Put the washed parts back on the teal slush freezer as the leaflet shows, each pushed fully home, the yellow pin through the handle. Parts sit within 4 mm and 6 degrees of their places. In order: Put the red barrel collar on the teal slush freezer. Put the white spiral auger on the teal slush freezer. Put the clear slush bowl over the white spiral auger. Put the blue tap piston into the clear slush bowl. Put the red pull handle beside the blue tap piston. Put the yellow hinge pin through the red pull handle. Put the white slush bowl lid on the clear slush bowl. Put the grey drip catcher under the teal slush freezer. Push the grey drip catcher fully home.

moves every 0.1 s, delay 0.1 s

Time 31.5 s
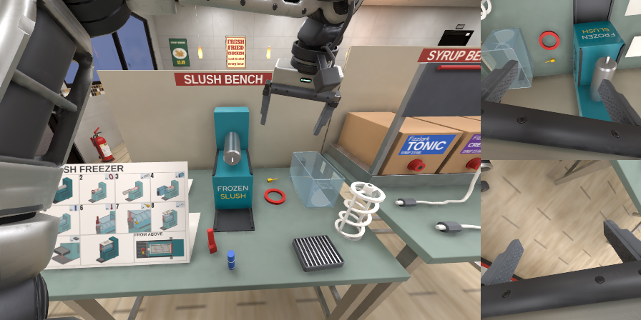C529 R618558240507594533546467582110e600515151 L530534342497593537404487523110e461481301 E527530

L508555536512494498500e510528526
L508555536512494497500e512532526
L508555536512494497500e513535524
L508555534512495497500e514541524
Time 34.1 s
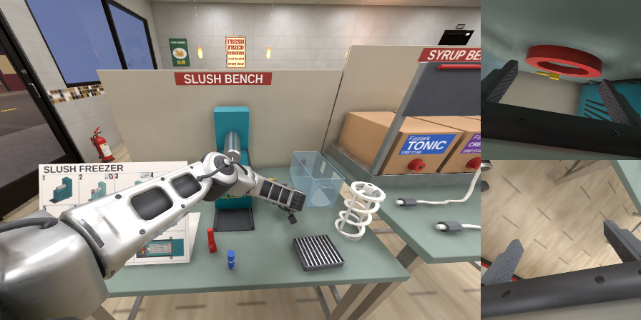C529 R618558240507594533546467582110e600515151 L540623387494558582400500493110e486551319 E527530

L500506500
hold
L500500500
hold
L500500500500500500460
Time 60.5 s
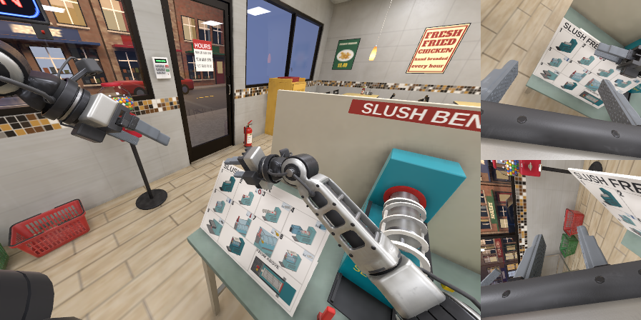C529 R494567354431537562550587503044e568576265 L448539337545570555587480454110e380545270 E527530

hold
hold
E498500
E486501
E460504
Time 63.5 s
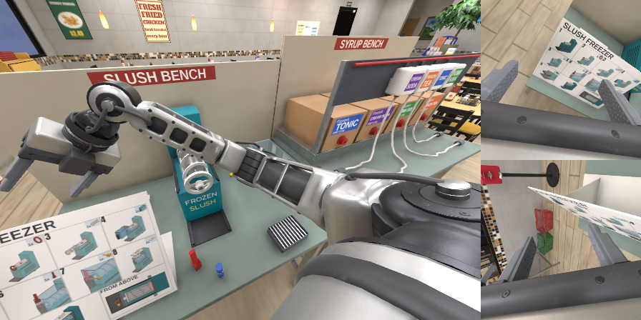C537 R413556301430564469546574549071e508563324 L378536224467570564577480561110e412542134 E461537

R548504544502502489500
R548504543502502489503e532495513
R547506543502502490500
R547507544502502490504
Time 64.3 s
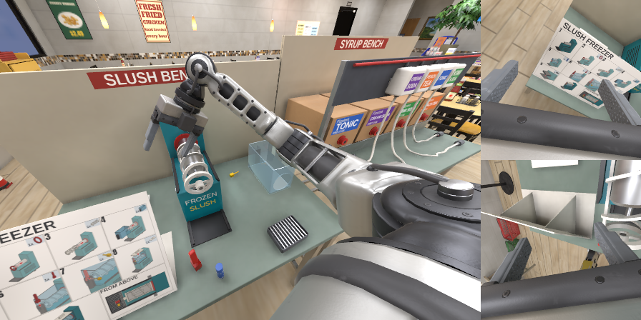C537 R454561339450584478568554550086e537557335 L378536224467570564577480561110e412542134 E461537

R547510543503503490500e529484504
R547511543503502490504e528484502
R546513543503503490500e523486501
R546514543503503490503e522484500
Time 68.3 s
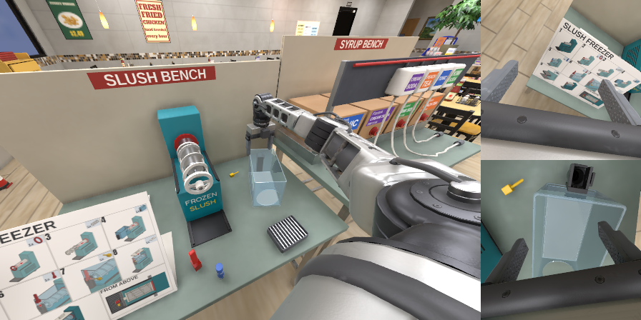C537 R522600401500600500592500540096e554549336 L378536224467570563577480561110e412542134 E461537

R487467479500516500500
R482484470499521500500
R479503467499523500500
R485515476499517500500
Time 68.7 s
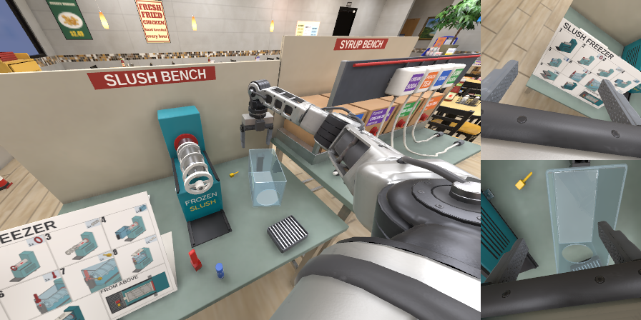C537 R516590391500600500599500517096e560547336 L378536224467570563577480561110e412542134 E461537

R493518489500509500500
R498513497
hold
hold
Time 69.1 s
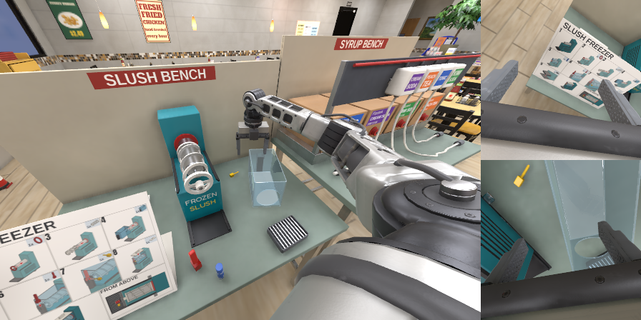C537 R513596386500600501600500505096e562550334 L378536224467570563577480561110e412542134 E461537

hold
R500506500
R500513500
R500522500
R500528500
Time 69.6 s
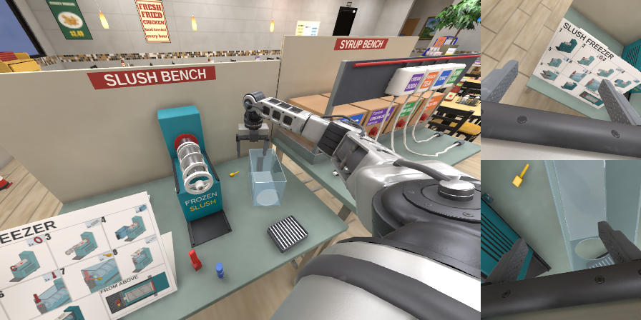C537 R513599386500600500600500505096e562551334 L378536224467570563577480561110e412542134 E461537

R500532500
R500531500
R500525500
R500517500
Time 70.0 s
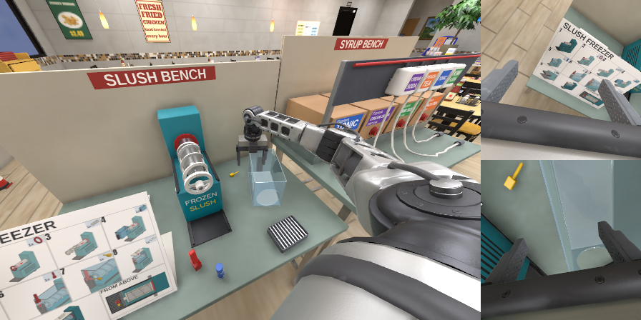C537 R513611386500600500600500505096e562555333 L378536224467570563577480561110e412542134 E461537

R500508500
hold
hold
R500500500500500500460
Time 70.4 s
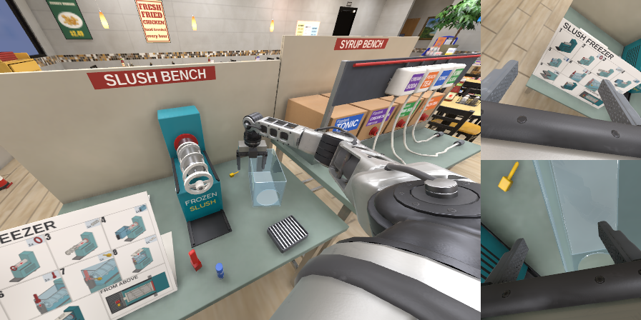C537 R513616386500600500600500505096e561557333 L378536224467570563577480561110e412542134 E461537

R500500500500500500460
R500500500500500500460
R500500500500500500460
R500500500500500500460
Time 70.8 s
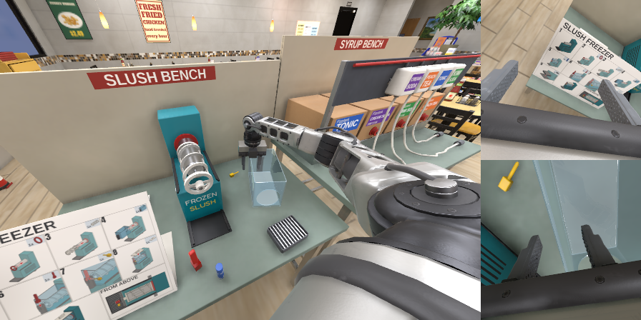C537 R513616386500600500600500505040e561557333 L378536224467570563577480561110e412542134 E461537

R500500500500500500475
hold
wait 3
R499493500
R499484500
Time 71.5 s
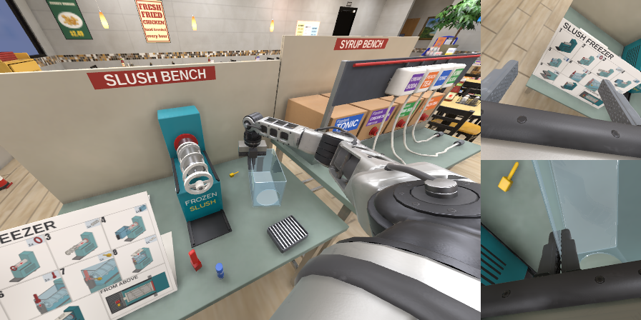C537 R513616386500600500600500505004e561557333 L378536224467570563577480561110e412542134 E461537

R500470500
R501458499500499499500
R500451498500490499500
R499451496501480499500
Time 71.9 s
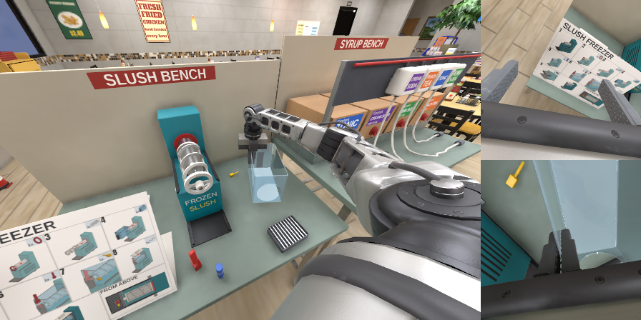C537 R513605386499600499600501505004e562553333 L378536224467570563577480561110e412542134 E461537

R498454493501474499500
R499457491501472499500
R498460489501471499500
R498462488500471499500
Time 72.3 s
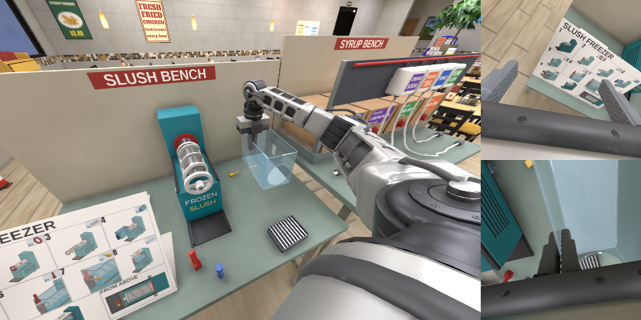C537 R512586383500600500592500540004e563546334 L378536224467570563577480561110e412542134 E461537

R497464487500471500500e503482501
R497466487501470500500e506477500
R498468486501471500500e506477500
R497468485501471499500e504478499 Le499501501
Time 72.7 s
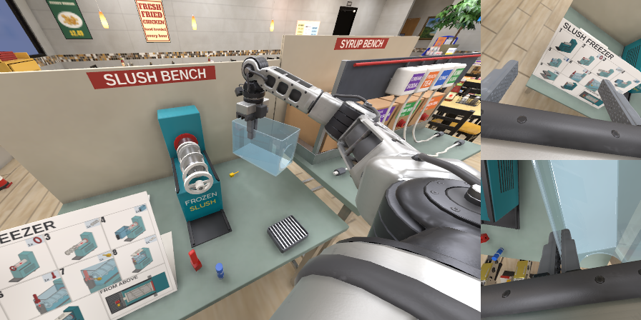C537 R511571378500600499565501576004e565539335 L378536224467570563577480561110e412542134 E461537

R497470485501471499500e503477498
R497470485502471500500e505476497 Le501499499
R497471484501471500500e505477496
R497472484501471500500e504479496
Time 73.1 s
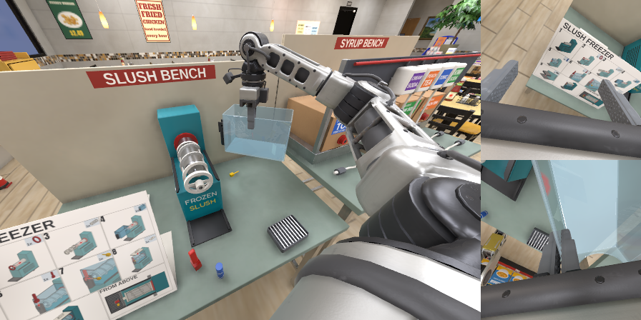C537 R510559371500600499525501597004e566529334 L378535224467570563577480561110e412542134 E461537

R496474483501471500500e504480495
R496474483502471501500e503478495
R496474482502471501500e505478493
R496476482501471501500e504479493
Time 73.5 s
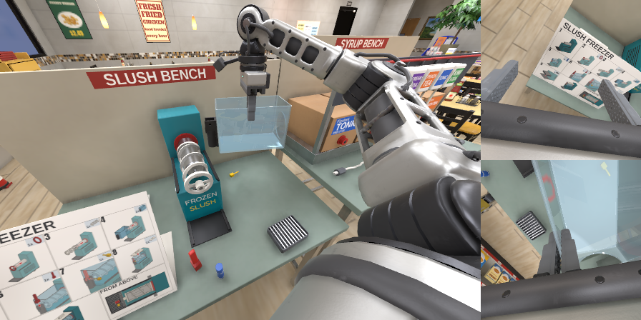C537 R509548364501600499481501598004e567520332 L378536223467570563577480561110e412542134 E461537

R496477482501471501500e502481494
R496477482501471501500e502481493
R496478481501471501500e503481492
R496480480501471501500e502482492
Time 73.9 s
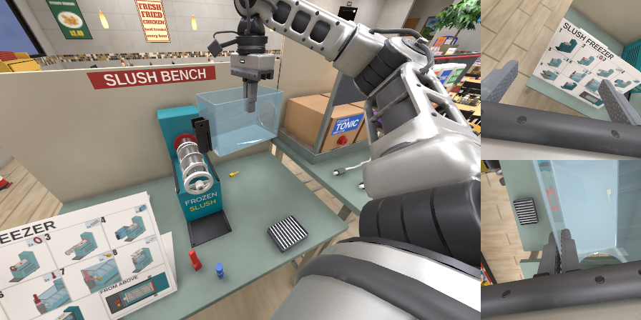C537 R507539356501600499440501580004e568511330 L378536224467570563577480561110e412542134 E461537

R495481480501471501500e502483492
R495482480501471501500e502485492
R495483479501471501500e503485491
R496484478501471501500e502488493
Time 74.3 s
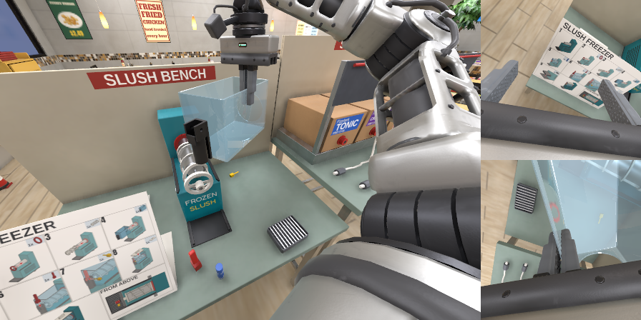C537 R505532347501600499411501546004e568504327 L378536224467570563577480561110e412542134 E461537

R495486478500471502500e502489493
R495488477500471502500e502490493
R495491476500471501500e501493495
R494493475500471501500e500497498
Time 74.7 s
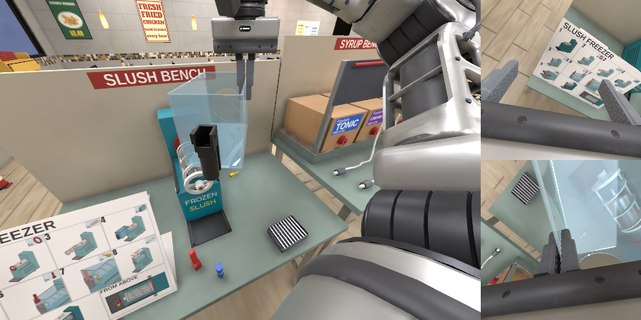C537 R503527338501600500400501503004e568499324 L378536224467570563577480561110e412542134 E461537

R493499473500473501500e500499500
R492506470499477501500e501500500
R492519468499487501500
R492531468
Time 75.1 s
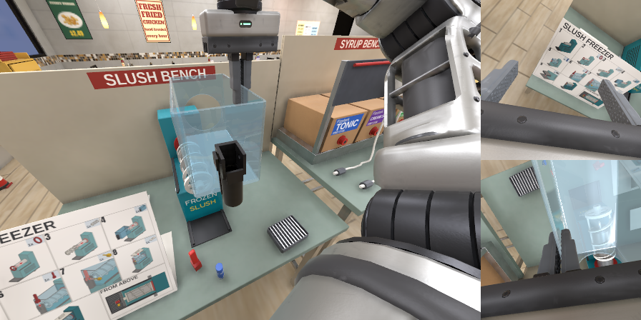C537 R500527326501600501407501463004e567497323 L378536224467570563577480561110e412542134 E461537

R493541475
R494546482e502511506
R496549489
R497550493
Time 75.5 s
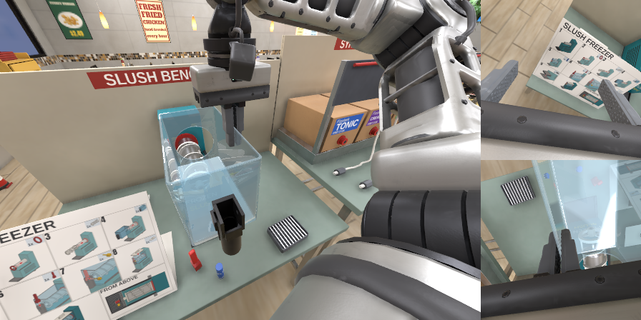C537 R497544315501600501409501459004e567501325 L378536224467570563577480561110e412542134 E461537

R497550496
R499554500
R499546504
R499533506
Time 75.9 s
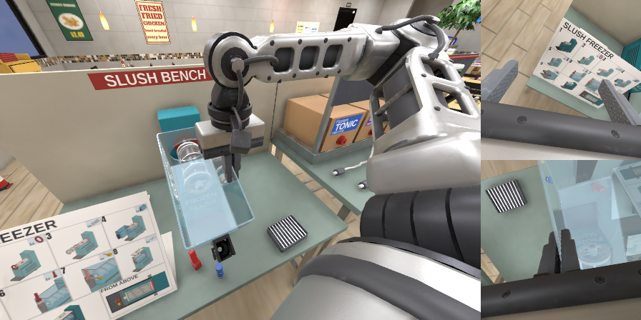C536 R496564313498600503409499458004e567508330 L378536224467570564577480561110e412542135 E461537

R498519506
hold
R498510509
hold
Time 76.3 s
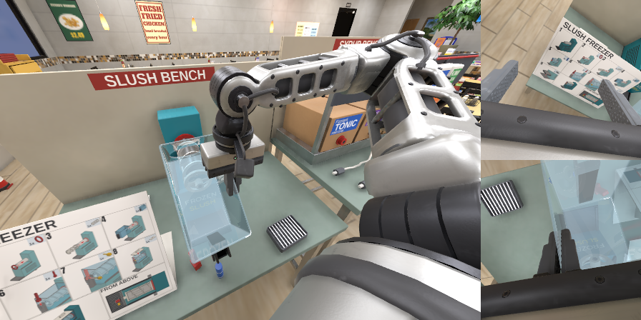C536 R496572312497600502410498457004e567511331 L378536224467570564577480561110e412542135 E461537

hold
R495505509494504496500
R495505510489504493500
R495506510482504489500
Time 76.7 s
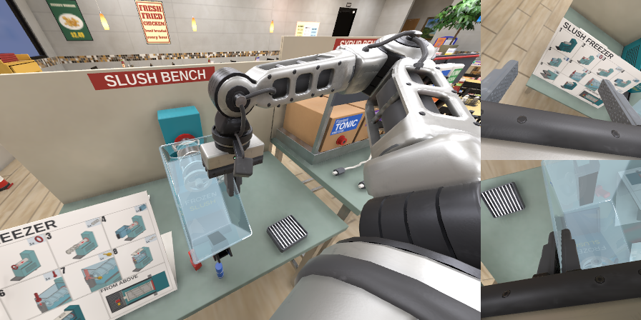C536 R496571312498600500410499457005e566511331 L378536224467570564577480561110e411542135 E461537

R495509510475504485500
R496513510469504481500e471508511
R496501506499500499500
R496506505505499499500
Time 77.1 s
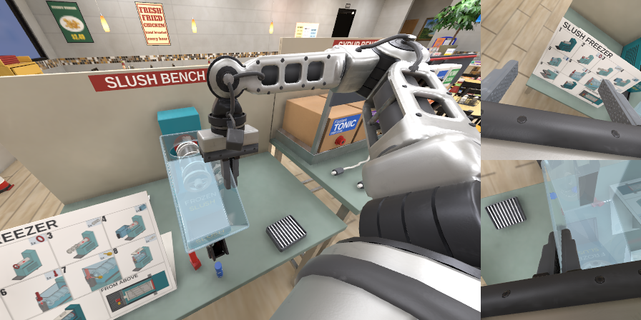C536 R495567314501598482408493460005e565513333 L378535224467569564577480561110e411542136 E461537

hold
R499503501
R500504502
L499501503
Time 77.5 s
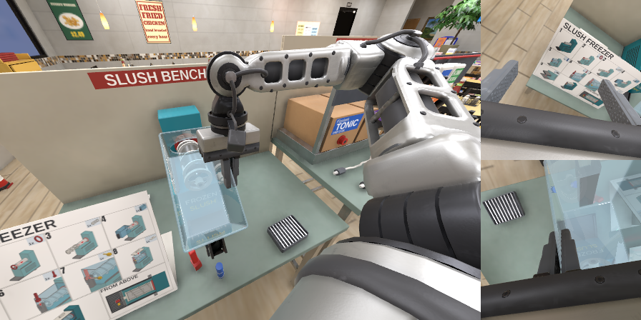C536 R495567313500599489409495458004e566511331 L378535224467570564577480561110e412542135 E461537

R505499502
R511495500
R521491502
R531488505
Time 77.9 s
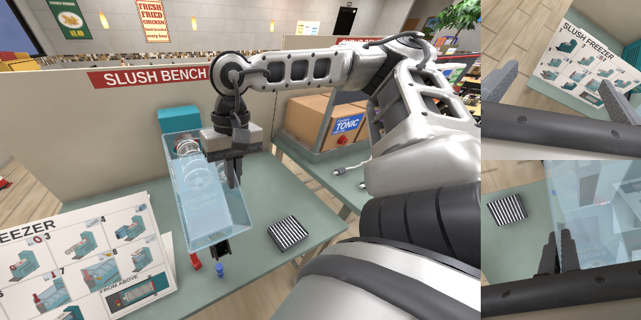C537 R498567312502599487409497459004e568512330 L378535224467570563577480561110e412541134 E461537

R537492510500501501500
R537500517
R534508520500500500500 L500500499
R532513521
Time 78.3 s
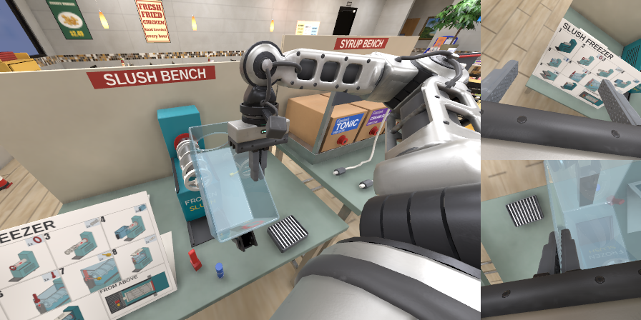C537 R512564317503599486409497460004e582519325 L378535224467570564577480561110e412541134 E461537

R530518520
R528523520501501501500
R521527521501501500500
R514530522
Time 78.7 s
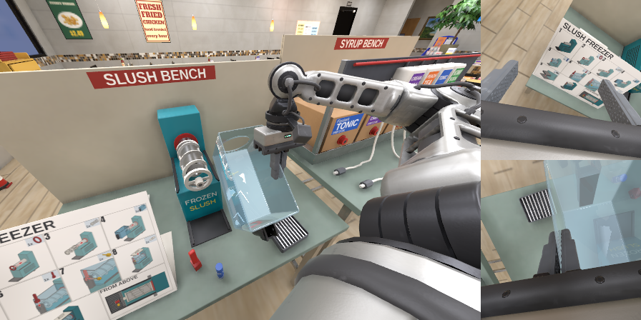C537 R526573325504599487408498460004e593530318 L378535223467570563577480561110e412541134 E461537

R506531523
R501531523
R497528521501500501500
R495523518e491495507
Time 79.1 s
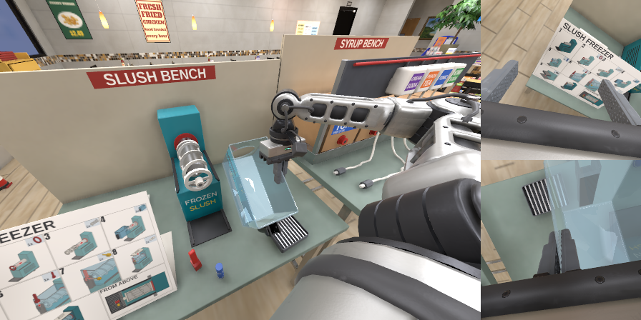C537 R529587335505599487408500460004e594533317 L378535223467570563577480561110e412541134 E461537

R493517516e490493508
R493515515501500501500
R494515514
R494515514
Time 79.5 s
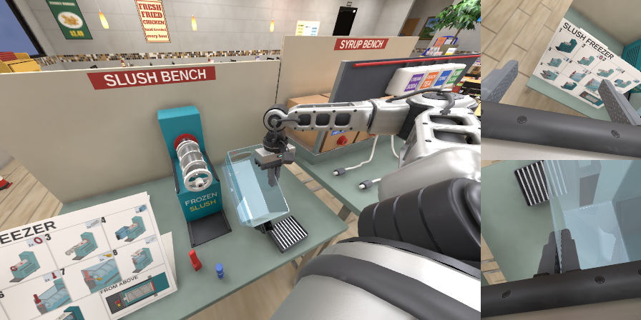C537 R527597342506599488408501460004e590531321 L378536224467570563577480561110e412542134 E461537

R492511516
R491507517501500502500
R491504518502500502500
R492506520504501502500
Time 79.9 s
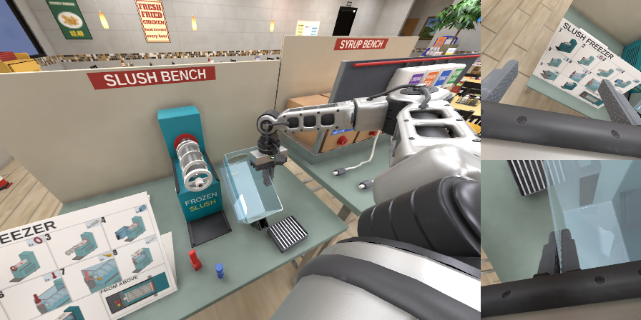C537 R524602349506599486408500460004e584530326 L378536224467570563577480561110e412542134 E461537

R492509521506501502500
R492511521
R492512521507501501500
R493513520507501502500
